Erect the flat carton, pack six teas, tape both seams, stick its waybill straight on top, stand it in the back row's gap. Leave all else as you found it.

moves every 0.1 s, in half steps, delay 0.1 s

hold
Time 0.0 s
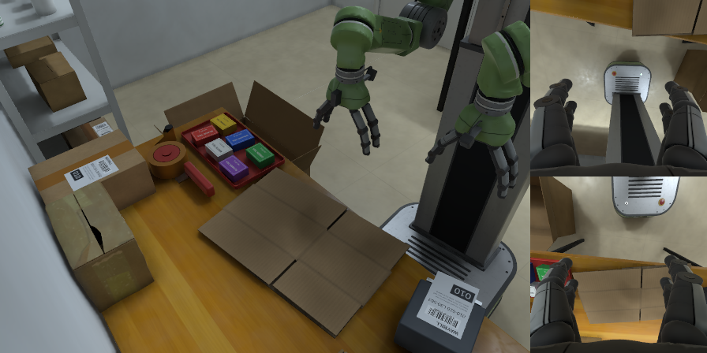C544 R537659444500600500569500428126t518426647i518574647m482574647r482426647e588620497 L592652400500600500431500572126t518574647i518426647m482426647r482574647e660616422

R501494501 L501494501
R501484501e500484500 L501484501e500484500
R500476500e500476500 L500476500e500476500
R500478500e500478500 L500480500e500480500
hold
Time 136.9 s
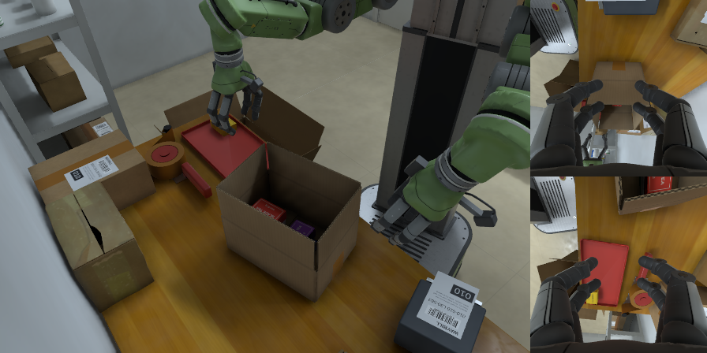C544 R474649450500600500430500428057t519464646i518536646m482536646r482464646e532606496 L545640360466590526440501420044t519530647i518470646m482470647r482531646e603612406

R467562614500506500500
R468562613501508501500
R468560610503508500500
R468558607503508500500
R467558609501506501500
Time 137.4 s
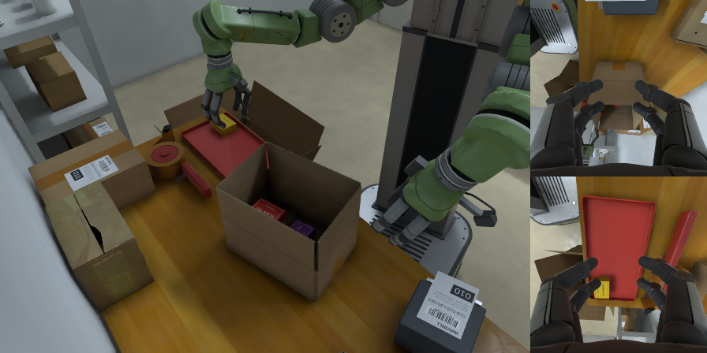C544 R465665479501600500426501433057t519464646i518536646m482536646r482464646e535616507 L545640360466591526440501420044t519530647i518470646m482470647r482531646e603612406

R467560609501506501500
R467560609501508501500
R469554600
R482532563500504503500
R495510523
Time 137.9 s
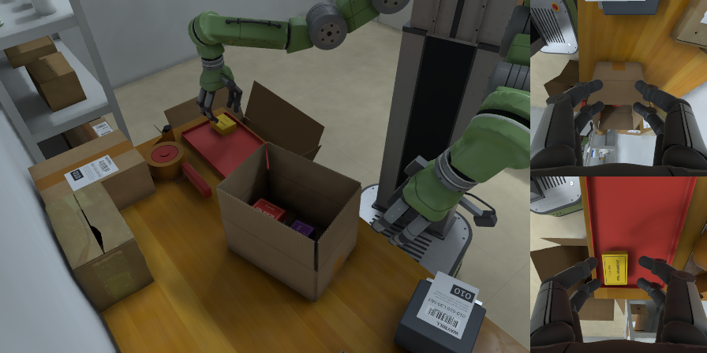C544 R456681507501600500422501438057t519464646i518536646m482536646r482464646e532624513 L545640360466591526440501420044t519530647i518470646m482470647r482531646e603612406

Re496520499
R501498499
R500498500501500501500
R500498500
R500502500
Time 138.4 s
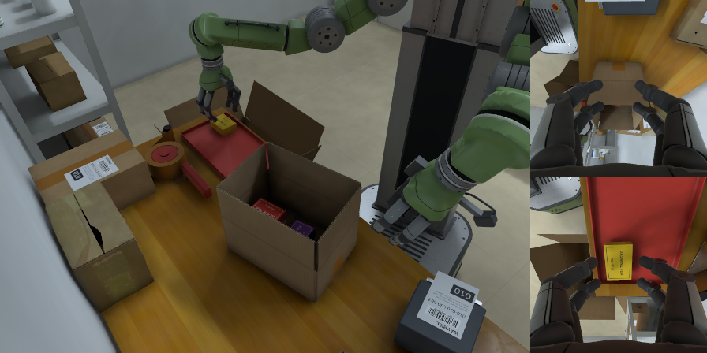C544 R455683510500600500421500439057t519464646i518536646m482536646r482464646e531626513 L545640360466591526440501420044t519530647i518470646m482470647r482531646e603612406

R500526500
R500550500
R503552500
R503538500t500503500i500497500m500497500r500503500
R503520500t500505500i500495500m500495500r500505500
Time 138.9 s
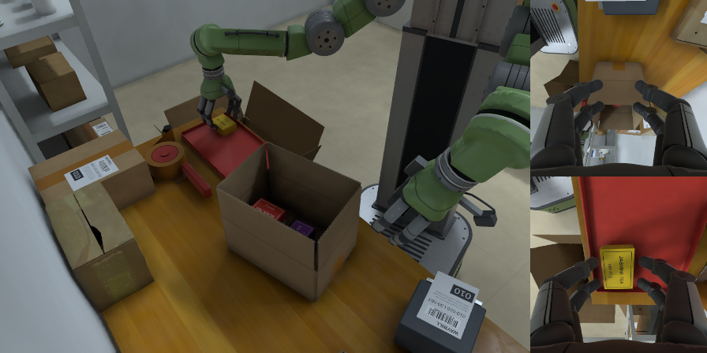C544 R455690510501600500421501439057t519464646i518536646m482536646r482464646e531628513 L545640360466591526440501420044t519530647i518470646m482470647r482531646e603612406

hold
Rt500505500i500495500m500495500r500505500
Rt500502500
Rt500505499i500492499m500492499r500508499
Rt500509498i500486497m500487497r500513497
Rm500487497r500513497
R501496501
R501484501
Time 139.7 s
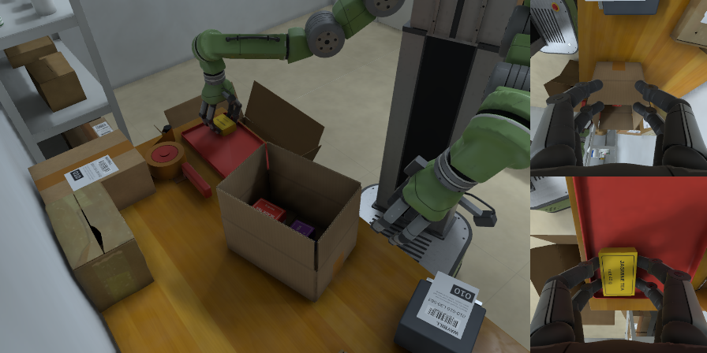C544 R455693510500600500421500439045t519469646i518530646m482530646r482469646e532629513 L545640360466591526440501420044t519530647i518470646m482470647r482531646e603612406

R501466499
R504436484500498500500e498488496
R507410463e497480492
R511412430500496500500
R514426403500496500500
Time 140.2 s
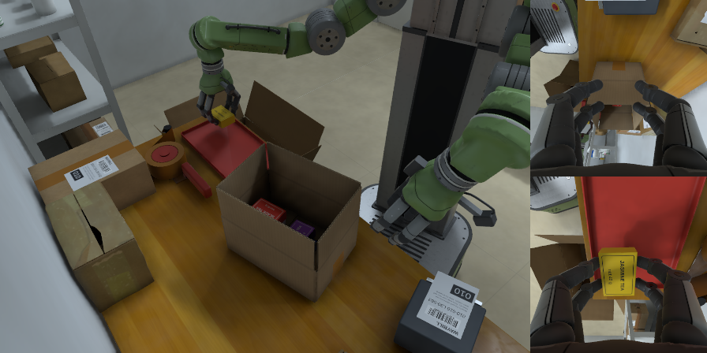C544 R455681506500600501422500438045t519469646i518530646m482530646r482469646e532626512 L545640361466591526440501420044t519530647i518470646m482470647r482531646e603612406

R519434386500496500500
R522434380499494499500
R522432380499494499500
R523430382499494499500
R528430383499494499500
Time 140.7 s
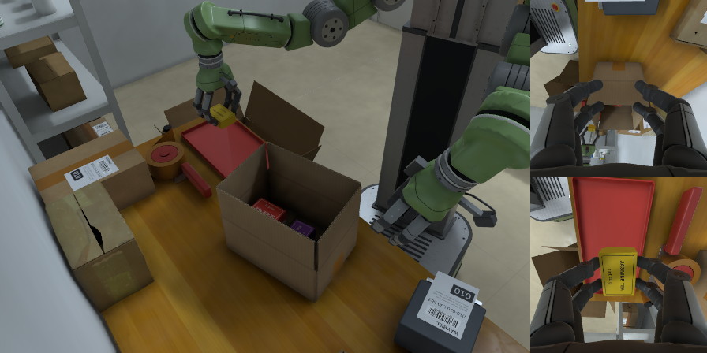C544 R459663478499600501425500434045t519469646i518530646m482530646r482469646e530617505 L545640360466591526440501420044t519530647i518470646m482470647r482531646e603612406

R529430387499494499500
R532432393
R534434397499496499500
R539438397500494500500
R545444394499492501500e493460444
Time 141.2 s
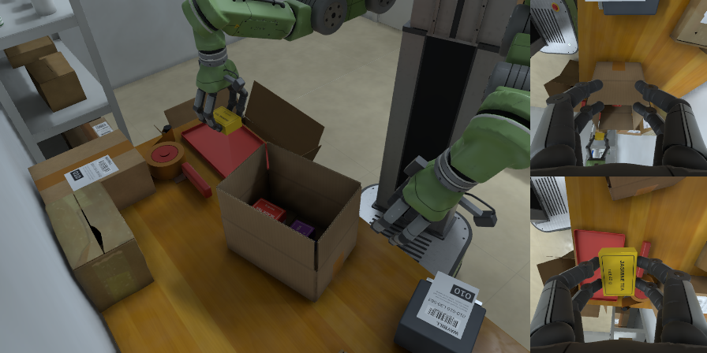C544 R467646448500600501428501431045t519469646i518530646m482530646r482469646e526603493 L545640360466591526440501420044t519530647i518470646m482470647r482531646e603612406

R553460391497492500500e497474442
R559480391499494499500
R567494393499494499500
R573498396497492500500
R582498398497492500500
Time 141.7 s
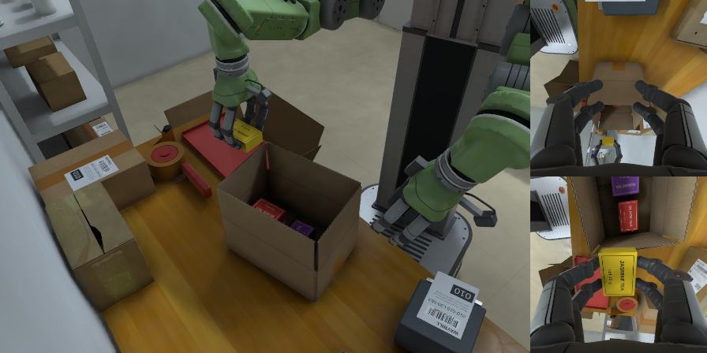C544 R479638422500600502432501427045t519469646i518530646m482530646r482469646e527595478 L545640360466591526440501420044t519530647i518470646m482470647r482531646e603612406

R589502400497492500500
R588512407497492500500e524498440
R578522420499492501500e522508444 Le498498496
R548518452e513506466
Re502502486
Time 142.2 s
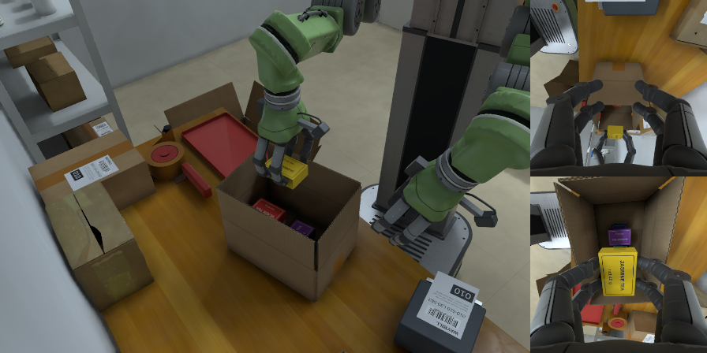C544 R502640394499600501438501422045t519469646i518530646m482530646r482469646e533593463 L545641360466591526440501420044t519530647i518470646m482470647r482531646e603612406

R500500503
R499500507499500499500
R499506504499500499500t500510497i500486496m500486496r500515496
R499544501t500513497i500481495m500482495r500519495
R501588501m500481495r500520495
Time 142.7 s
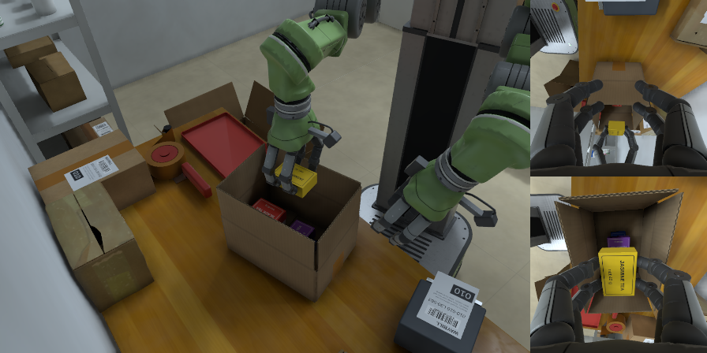C544 R505641391500600501438500421045t519470646i518530646m482530646r482470646e533594461 L545640360466591526440501420044t519530647i518470646m482470647r482531646e603612406

R503608503t500514496i500480494r500520494
R500608503m500481495
R500608503t500512497i500481495m500482495r500518495
R502606504i500482495
R503576503
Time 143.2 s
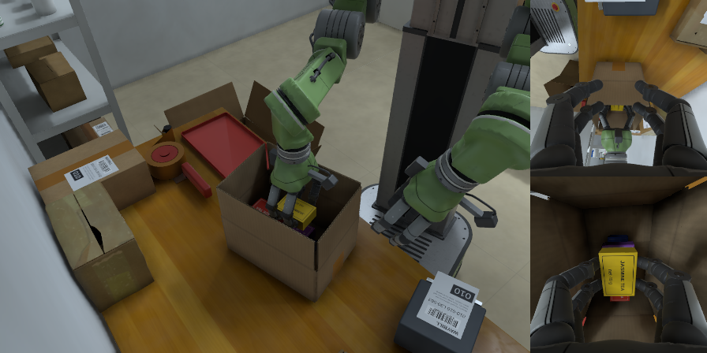C544 R505668391500600501438501422044t519470646i518530646m482530646r482470646e534607462 L545641360466591526440501420044t519530647i518470646m482470647r482531646e603612406

R501544501
R501518501t500511497m500483496r500517496
R500508503t500509498i500487497m500487497r500513497
Rt500503499i500495499m500495499r500504499
Rt500499500i500501500m500501500r500499500
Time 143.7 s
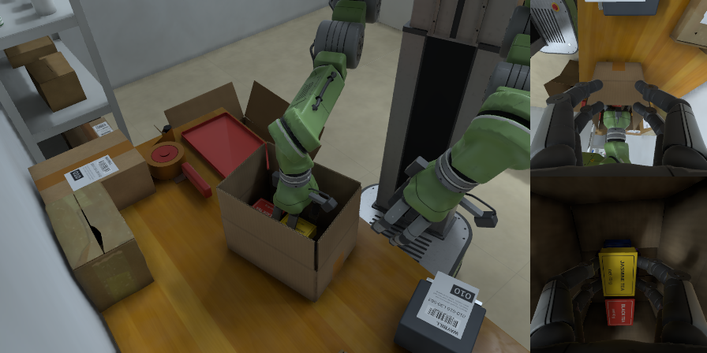C544 R505680391500600501438500421044t519470646i518530646m482530646r482470646e534612463 L545641360466591526440501420044t519530647i518470646m482470647r482531646e603612406

Rt500499500i500501500m500501500r500499500
Rt500499500i500502500m500502500r500499500
Rt500498500i500502500m500502500r500498500
Rt500496500i500504500m500504500r500496500
Rm500503500
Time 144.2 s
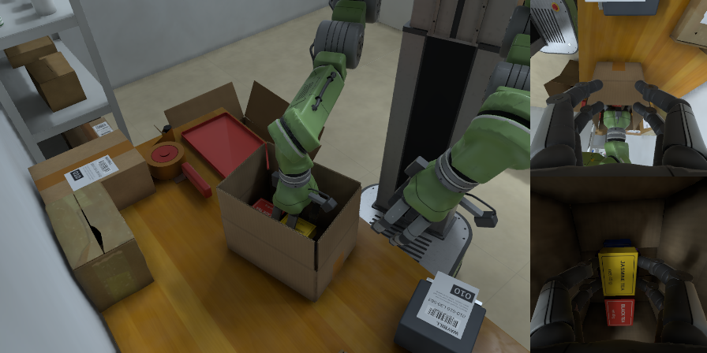C544 R505680391500600500438500421049t519468646i518533646m482532646r482468646e534612463 L545641360466591526440501420044t519530647i518470646m482470647r482531646e603612406

hold
hold
R500496503
R500478503e499500499 Le497498497
R500458503m500501500
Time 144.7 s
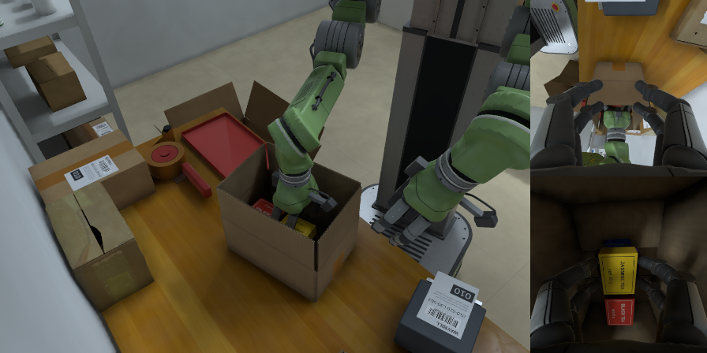C544 R505679391500600501438500421056t519464646i518536646m482535646r482464646e534612463 L545640360466591526440501420044t519530647i518470646m482470647r482531646e603612406

R501432501t500499500
R503412503
R502398504
R500394503
R499396501
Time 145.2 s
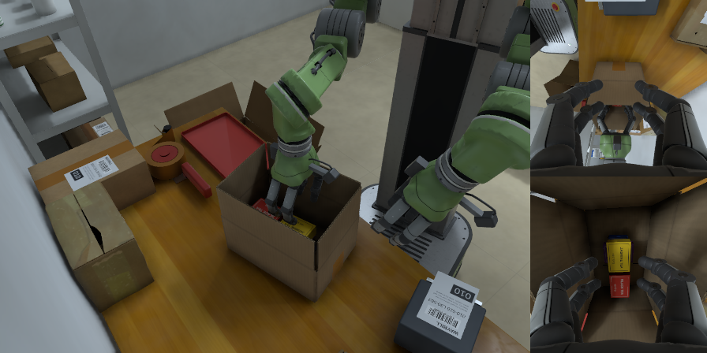C544 R505659391499600500438500421056t519463646i518536646m482536646r482464646e534605463 L545640360466590526440501420044t519530647i518470646m482470647r482531646e603611406

R497404500501496499500t500497500i500503500m500503500r500497500 L497500506
R484440502500476497500t500492500i500509500m500509500r500491500 L482508522
R468474502497452497500t500486500i500514500m500514500r500486500 L464518538499502499500e486514520
R458496501497440497500t500483500i500518500m500518500r500482500e484502493 L455524545497504500500e485510525
R453496500496438496500t500483500i500519500m500519500r500481500 L456522544e487506523
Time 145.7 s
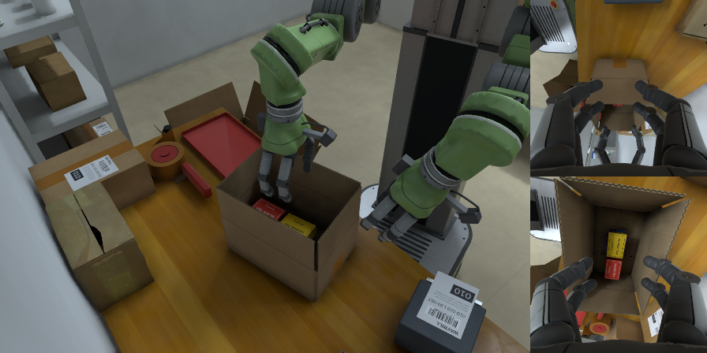C544 R501643391501600499458499409076t519453646i518546647m482546646r482454646e532595461 L540643365467591526439500421044t519530647i518470646m482470647r482531646e602613408

R455494501496438496500t500484500i500519500m500519500r500481500 L473514529
R458494501494438497500t500481500i500519500m500518500r500481500
R459494500493438499500t500489501m500513500r500486500
R460496498493440499500i500507500
R458496501492440500500t500496500r500498500
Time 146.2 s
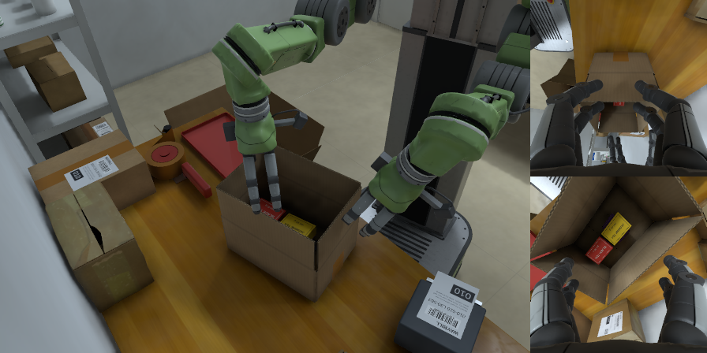C544 R489642390505600496513496401126t519428647i518573647m482573646r482426647e524595459 L535646370467591525439500421044t519530647i518470646m482470647r482531646e600614412

R458496501492438500500t500498499m500501500
R458496501492438500500
R456496500492440500500
R458502501490440499500
R463506501490444502500
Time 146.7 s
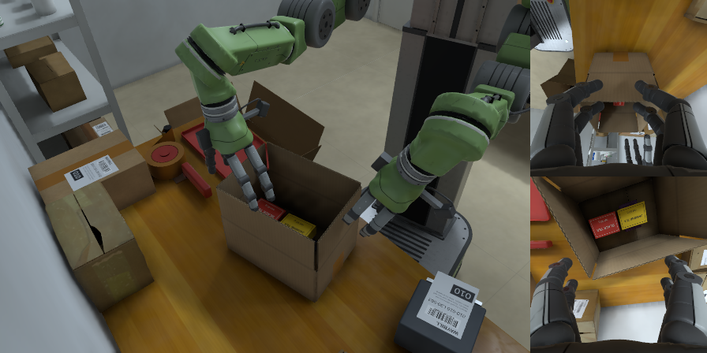C544 R478641390509599493559489420126t519426646i518574647m482574646r482426647e516594457 L535646370467591525439500421044t519530647i518470646m482470647r482531646e601614412

R479504502493464502500
R493500502
hold
R503498503
hold
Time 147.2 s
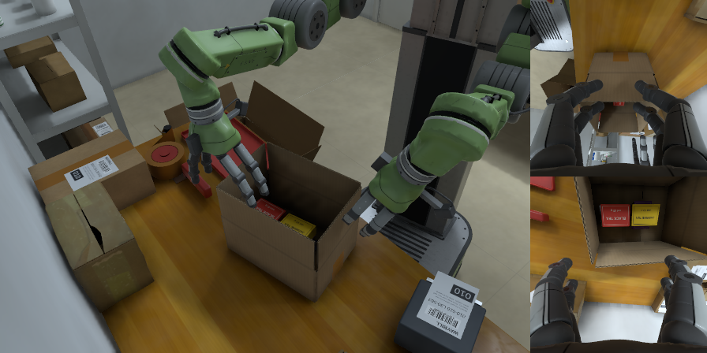C544 R473642389511599491578486439126t519426646i518574647m482574646r482426647e512594456 L535646370467591525439500421044t519530647i518470646m482470647r482531646e601614412

hold
R503498503
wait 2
R506528500 L497534503500502500500
R508558500 L492568506
R507570498 L488576510
R507556496 L485556513
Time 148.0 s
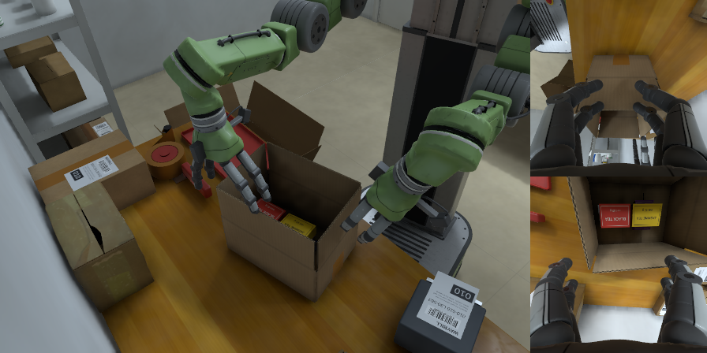C544 R474648389511599491578486439126t519426646i518574647m482574646r482426647e512597456 L534653370467591526438500422044t519530647i518470646m482470647r482531646e600618412

R518530487499502499500 L481532520
R528504477496502496500 L475512523
R532496472494500495500 L474506525
R532498472494500495500 L475510523
R525502477493500493500t500504502 L477514522r500500501
